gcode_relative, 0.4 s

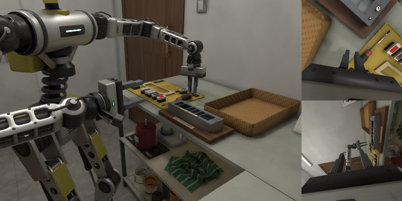R 357 -43 1029, 45 89 0, 0 0 -100, 46. L 438 423 889, 0 0 -100, -98 21 0, 16. Base. Camera 611 -598 1246, -34 86 -37, 93 36 -2

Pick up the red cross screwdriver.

T2 G91 G1 X-35.5 Y64.5 Z-18.9 A0.1 B0.3 C-17.9 S15.7
